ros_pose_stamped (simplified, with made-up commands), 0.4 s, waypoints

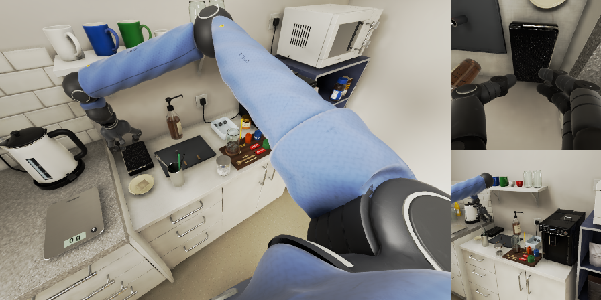R 918 -28 174, 40 -13 -91, 7 99 -11, 36, tips 0 -28 173, 15 31 176, -15 31 176. Base. Head -34 44. Camera 126 -50 741, 59 -41 -69, -57 -82 0
pose: {position: {x: 0.9183, y: -0.0278, z: 0.1742}, orientation: {x: 0.023, y: 0.977, z: -0.062, w: 0.204}}
gripper: {position: 0.0363}
thumb: {thumb_x: 0.0000, thumb_y: -0.0278, thumb_z: 0.1731}
index: {index_x: 0.0152, index_y: 0.0311, index_z: 0.1759}
middle: {middle_x: -0.0152, middle_y: 0.0308, middle_z: 0.1760}
base: {forward: 0.0000, left: 0.0000, turn_left: 0.000}
head: {pan: -0.601, tilt: 0.760}

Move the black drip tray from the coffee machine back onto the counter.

finished: true
